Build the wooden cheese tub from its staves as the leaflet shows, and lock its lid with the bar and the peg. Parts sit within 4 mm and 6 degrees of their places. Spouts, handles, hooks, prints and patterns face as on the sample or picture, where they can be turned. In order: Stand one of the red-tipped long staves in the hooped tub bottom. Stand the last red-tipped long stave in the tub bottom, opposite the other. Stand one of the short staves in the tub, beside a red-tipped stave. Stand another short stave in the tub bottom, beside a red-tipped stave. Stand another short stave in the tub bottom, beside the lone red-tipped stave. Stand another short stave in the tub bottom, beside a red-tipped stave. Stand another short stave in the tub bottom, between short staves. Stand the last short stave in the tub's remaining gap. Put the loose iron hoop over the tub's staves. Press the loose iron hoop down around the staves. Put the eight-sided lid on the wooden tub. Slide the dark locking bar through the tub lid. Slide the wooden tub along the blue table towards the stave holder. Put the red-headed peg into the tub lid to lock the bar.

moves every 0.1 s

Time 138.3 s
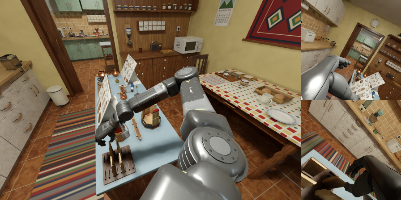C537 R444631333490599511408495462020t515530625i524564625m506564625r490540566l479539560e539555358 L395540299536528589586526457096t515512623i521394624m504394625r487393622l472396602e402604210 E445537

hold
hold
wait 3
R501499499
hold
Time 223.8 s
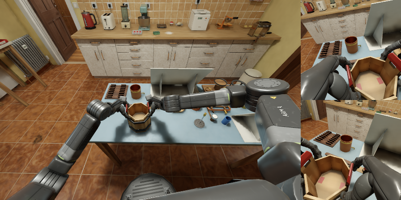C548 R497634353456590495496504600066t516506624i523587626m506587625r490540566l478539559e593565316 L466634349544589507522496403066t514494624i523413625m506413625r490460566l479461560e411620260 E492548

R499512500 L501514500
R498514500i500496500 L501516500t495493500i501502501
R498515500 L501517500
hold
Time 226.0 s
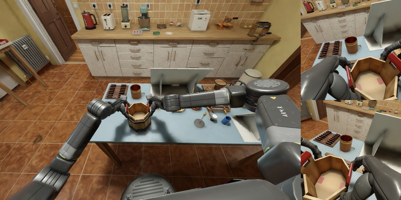C548 R497635354455589495496504600067t515505624i524587625m506587625r490540566l478539559e593566316 L466634350544590506522496403067t513496624i523413625m506413625r490460566l479461560e411620262 E492548

R500503499 L500503500t499485500
R500495499t497511500i499501500m500503500 L500495499t499489500i501499500m500497500
R500484500 L500485500
R501469502501499499500t501504500i501497500m500498500e503479501 L501470501t501495500i501499500
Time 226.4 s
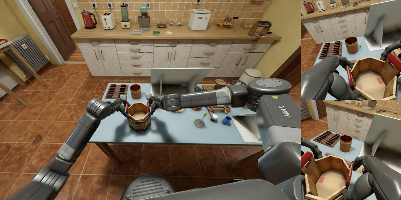C548 R498633352456590494496504600060t513513624i523588625m506588625r490540566l478539559e594564315 L466633349544590506522496403061t511488624i524412625m507412625r490460566l479461560e411620261 E492548

R504455503501498499500t503497500i501496500m500496500e506467500 L500456499t503500500i500498500
R510457506501494497500t503495500e511468496 L496452497502502502500t502505500i499498500
R518473510501488495500t502495500m500498500e513473493 L489457494504507506500t502509500
R523490514502484493500t500497500 L483468493506510509500t501509500
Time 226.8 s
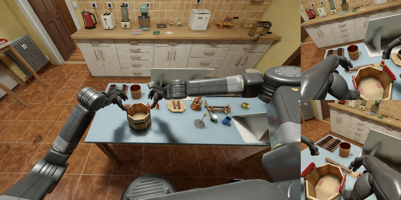C548 R502618355461592492488503599059t515511624i524584625m506585625r490540566l478539559e598552314 L464615348541591508519500402065t514490624i524410625m507410625r490460566l479461560e409614268 E492548

R523500515502482493500 L479482492506512510500
R521503515502482493500 L477491491507513511500
R520506514503482493500 L477495490507514511500t500502500
R520508512504482493500 L477495490507514511500
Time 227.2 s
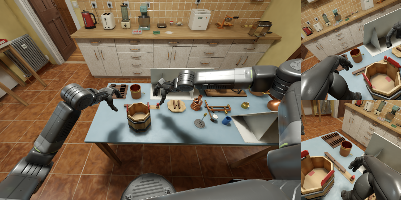C548 R510618360471595487467503594060t515509624i524584625m506585625r490540566l478539559e601547311 L456609345529595510502510400070t515496624i524410625m507410625r490460566l479461560e398609265 E492548

R520509512505482493500 L478495491507513510500
R521509512505481493500 L478495491507513511500
R520509512505481493500 L478495490507513511500
R520509512505482494500 L477495490507513511500
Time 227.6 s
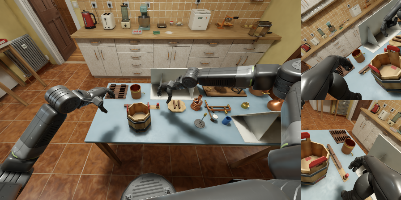C548 R520623366485598487441502581060t515509624i524584625m506585625r490540566l478539559e602546311 L446607341515598516479519404072t515497624i524410625m507410625r490460566l479461560e389604258 E492548

R520510511506482495500 L477495490507514510500
R521510511506482495500 L478496491507513510500
R521510511507481495500e502514499 L478495491508513511500
R521509511507481495500e502513498 L478495490507513511500
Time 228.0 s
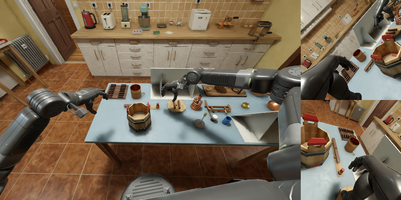C548 R529627372495600493423501563060t515509624i524584625m506585625r490540566l478539559e603552310 L436606338503597525458524413072t515497624i524410625m507410625r490460566l479461560e380598250 E492548

R520510511507482496500e500515500 L478495490507513511500
R520511511507482496500 L481496492506511509500
R520513510508482497500 L486498493504509506500
R520512510508482498500 L491497496503505504500
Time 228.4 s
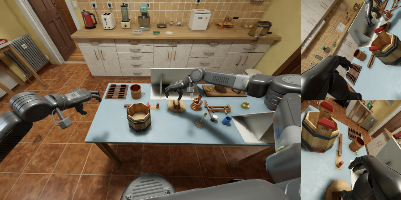C548 R537632377501600502409500541060t515509624i524584625m506585625r490540566l478539559e604559309 L428605335496594533441524423072t515497624i524410625m507410625r490460566l479461560e373591242 E492548

R520515510508482498500
R518516509508481498500
R517519508508481498500
R515522507508483499500
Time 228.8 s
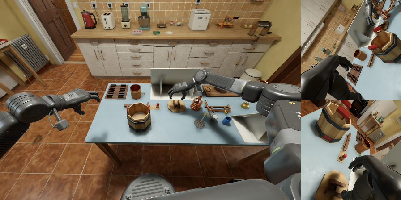C548 R544638381501599512402499519060t515509624i524584625m506585625r490540566l478539559e602567309 L427604335494594534439524424072t515497624i524410625m507410625r490460566l479461560e372590241 E492548

R512525505507486500500
R508526503505490500500
R505524501e490513503 L500499498
R502518500501498500500
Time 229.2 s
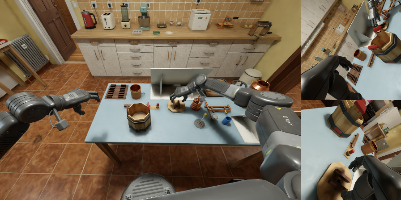C548 R548649384498598520400498502060t515509624i524584625m506585625r490540566l478539559e598575310 L427604335494594534439524424072t515497624i524410625m507410625r490460566l479461560e372590240 E492548

R501508500
hold
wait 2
R500499499
L500500499
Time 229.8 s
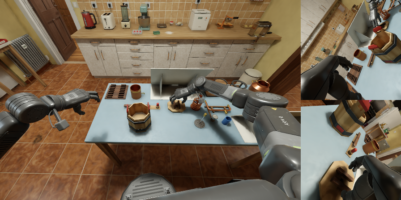C548 R549652384498598520400498501060t515509624i524584625m506585625r490540566l478539559e597576310 L427605335494594534440524424072t515497624i524410625m507410625r490460566l479461560e372590240 E492548

hold
L500500499
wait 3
R500505499
R500512499t500503500i500497500m500497500
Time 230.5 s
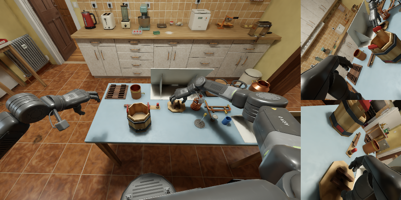C548 R549653384498598520400498501060t515509624i524584625m506585625r490540566l478539559e596576310 L427605335494594534440524424072t515497624i524410625m507410625r490460566l479461560e373590240 E492548

R500516500t500505500i500495500m500495500
R500514500501499499500t500505500i500495500m500495500
R500508499t500505500i500495500m500495500
Rt500504500i500495500m500495500
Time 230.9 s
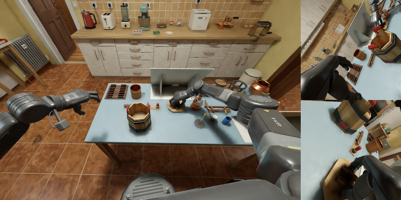C548 R548659384499598521400499500050t515514624i524579625m506580625r490540566l478539559e594580311 L427605335495594534440524424072t515497624i524410625m507410625r490460566l479461560e373590240 E492548

R501500499t500504500i500495500m500495500
Rt500499500i500495500m500495500
Ri500495500m500495500
R500500499500500500500i500495500m500499500
